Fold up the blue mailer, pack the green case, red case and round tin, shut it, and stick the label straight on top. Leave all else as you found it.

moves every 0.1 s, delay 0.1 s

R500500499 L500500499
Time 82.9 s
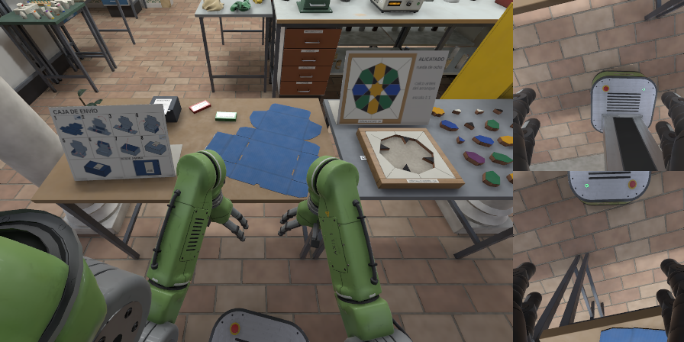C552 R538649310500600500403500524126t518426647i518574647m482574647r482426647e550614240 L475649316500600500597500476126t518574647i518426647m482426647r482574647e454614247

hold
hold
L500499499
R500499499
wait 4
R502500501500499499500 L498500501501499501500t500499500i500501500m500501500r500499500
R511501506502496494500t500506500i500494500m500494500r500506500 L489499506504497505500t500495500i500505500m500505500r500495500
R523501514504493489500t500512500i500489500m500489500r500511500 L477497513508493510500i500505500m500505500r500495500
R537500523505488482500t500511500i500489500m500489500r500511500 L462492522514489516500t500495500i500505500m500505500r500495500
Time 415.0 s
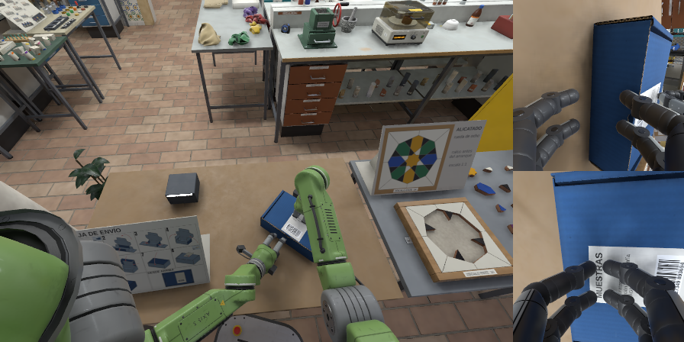C552 R547686345508599509440512421006t518491646i518513648m482513648r482490646e548631262 L517696317545561565535421550053t518535647i518466647m482466647r482534647e430630234

R499510497493500506500e503497508 L481471483t500513500i500486500m500486500r500514500e474492482
R499511498496500503500 L482469484500500500500
L482469485
R500502498 L483472488
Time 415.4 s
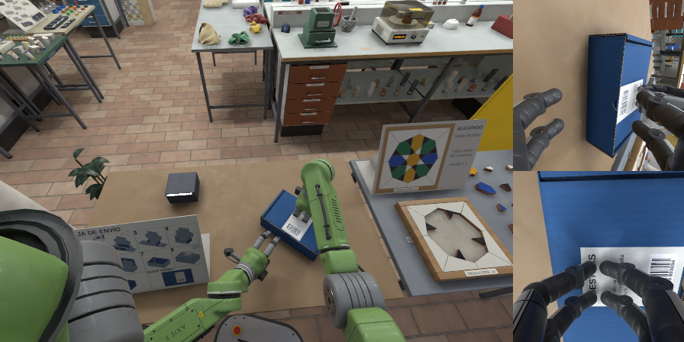C552 R547687345502600502439503421002t518491646i518509646m482509646r482490646e550629267 L509682311545562564536421550079t518548647i518453647m482453647r482547647e419623228

R500493498 L486476491
R496489494 L491484494
R490492486 L496492496
R489503482 Le499504498
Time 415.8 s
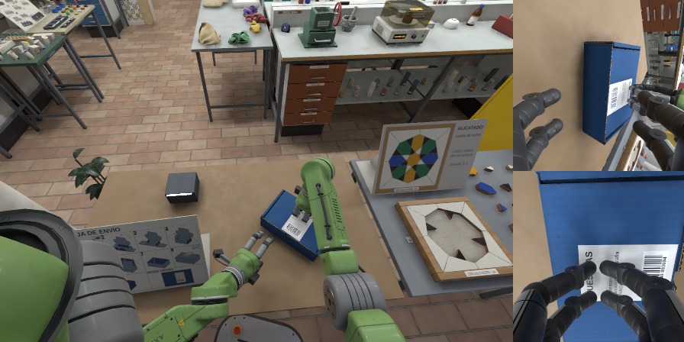C552 R544685341502600502439503421002t518491646i518509647m482509646r482490646e549629263 L504675307545562564535421551079t518548647i518452647m482452647r482547647e414621224

R493512489
R498514496
R501508500
R501502499 L501500501
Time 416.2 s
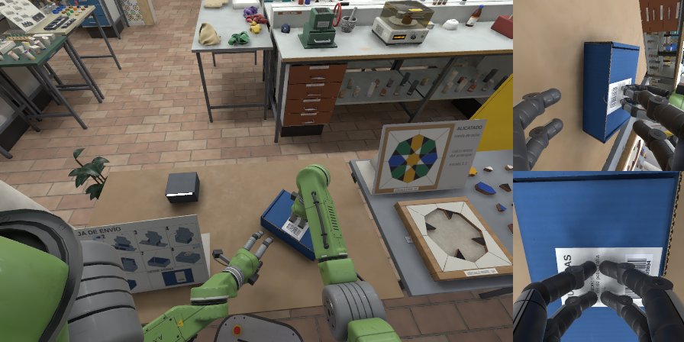C552 R543688340502600502439503421002t518491646i518509646m482509646r482491646e549630262 L504675308545561565535421550079t518548647i518452647m482452647r482547647e414622225

R500493499
R496489493t500500501
R489492484
R487503480
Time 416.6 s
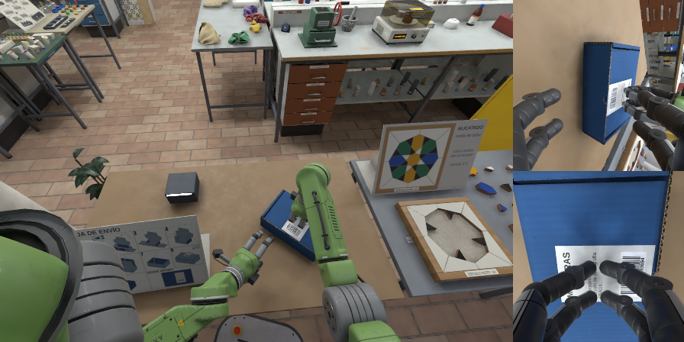C552 R540685335502600502439503421002t518491647i518509647m482509646r482490646e548630258 L504675307545562565535421550079t518548647i518452647m482452647r482547647e414622224

R493512488
R498514496
R500508500
R501502499
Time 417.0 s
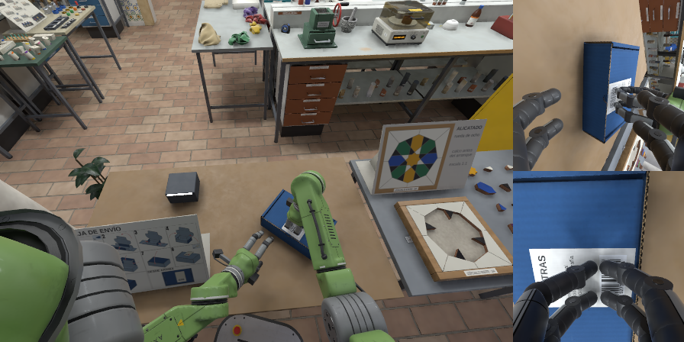C552 R538688334502600502439503421001t518492647i518509646m482509646r482491646e548631257 L504675308545561565535421550079t518548647i518452647m482452647r482547647e414622225

R500493499t500498500
R496490494
R489492485
R489502481
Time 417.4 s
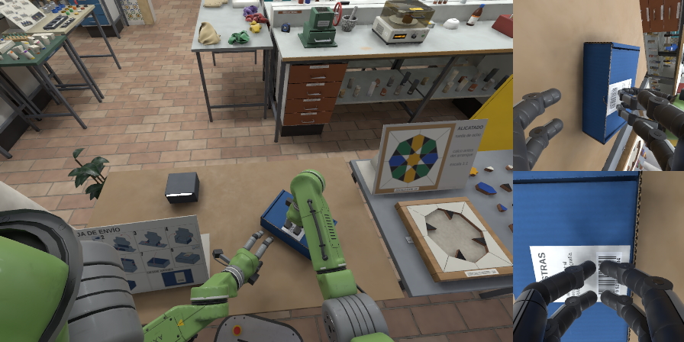C552 R536685330502600502439503421003t518490647i518509647m482509646r482491646e547631253 L504675307545562565535421550079t518548647i518452647m482452647r482547647e414622224

R493512488t500501500
R499515496
hold
hold
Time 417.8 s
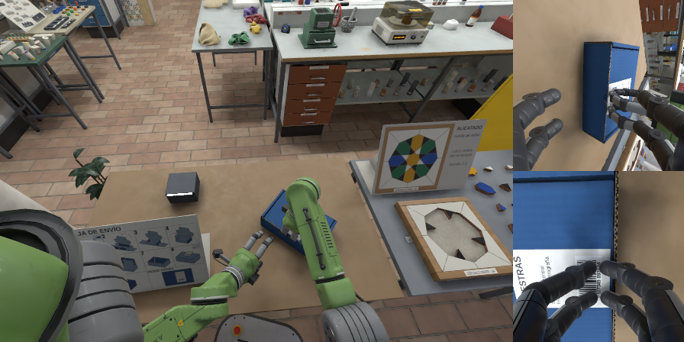C552 R534688329502600503439503421002t519491646i518509646m482509646r482491646e547632252 L504675308545561565535421550079t518548647i518452647m482452647r482547647e414622225

hold
hold
Rr500499501
R501503499t500492501i500507501m500507501r500492501
R501496499t500485500i500514500m500514500r500485500
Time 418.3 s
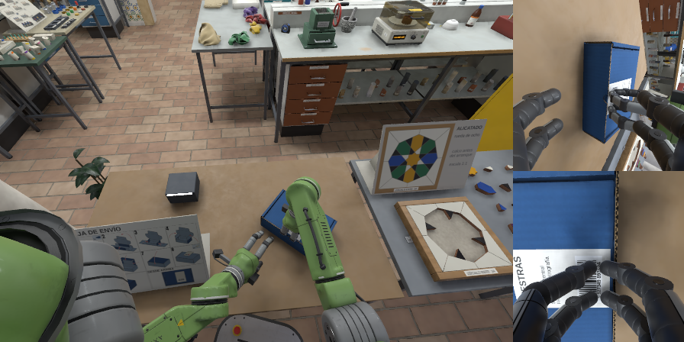C552 R534688328502600502439503421003t518490646i518510646m482510646r482491646e547632252 L504675308545561565535421550079t518548647i518452647m482452647r482547647e414622225

R503487500t500477500i500523500m500522500r500477500
R507477500500501501500t500480499i500521499m500521499r500478499
R517472498500501502500t500484500i500517500m500518500r500483500
R527470497500502504500t500492500m500510500
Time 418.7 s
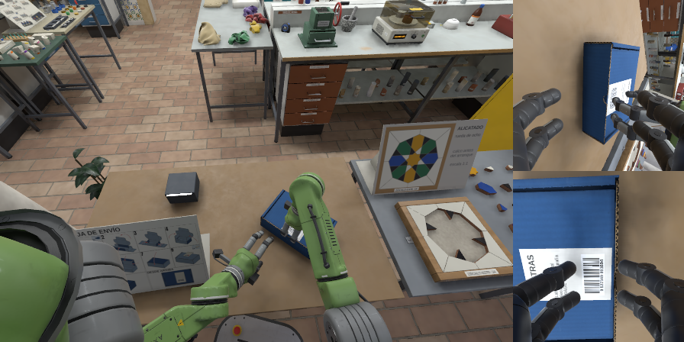C552 R538680328501600502439502421052t518465646i518533646m482533646r482466646e548629251 L504675307545562565535421550079t518548647i518452647m482452647r482547647e414622224

R537472496500503507500t500497500
R545477495500504509500r500499500e514493497
R549480494499505509500e515494500
R550481493499505509500 Le500501499
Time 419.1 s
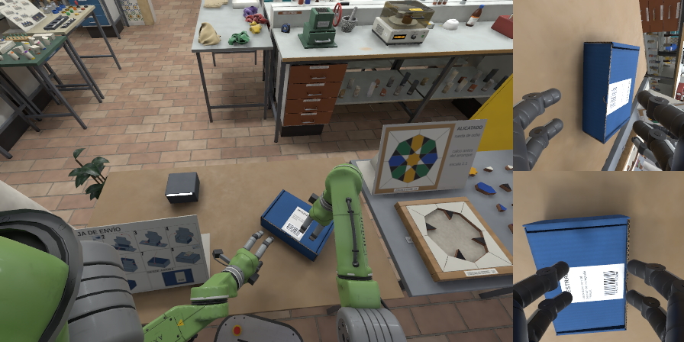C552 R555670326489599503434495425060t518462646i518538647m482538646r482462646e554627250 L504675308545561565535421550079t518548647i518452647m482452647r482547647e414622224

R550480494500505509500
R549481493499504509500
R545483494499504508500e517477507 Le500501500
R538485495500504507500
